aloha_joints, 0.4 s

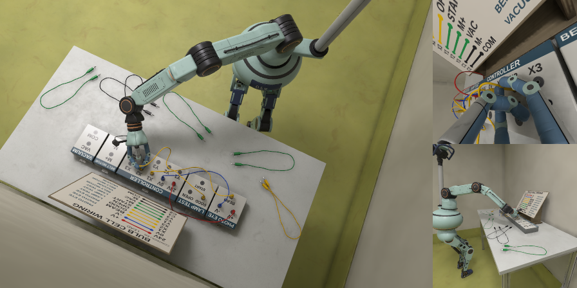R joints 58 70 53 82 64 61, 531 -514 80, 85 22 -48, -46 -11 -88, 17, tips 0 28 102, 8 -7 143, -10 -6 144. Torso joints 269. Base. Camera 871 -331 1531, -31 8 -95, -9 99 11
[1.010, 1.220, 0.930, 1.424, 1.119, 1.057, 0.12, 0.000, 0.028, 0.102, 0.008, -0.007, 0.143, -0.010, -0.006, 0.144, 0.269, 0.000, 0.000, 0.000]

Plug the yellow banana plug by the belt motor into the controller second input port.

[1.009, 1.236, 0.918, 1.418, 1.116, 1.062, 0.02, 0.000, 0.028, 0.099, 0.003, 0.004, 0.144, -0.001, 0.002, 0.143, 0.269, 0.000, 0.000, 0.000]
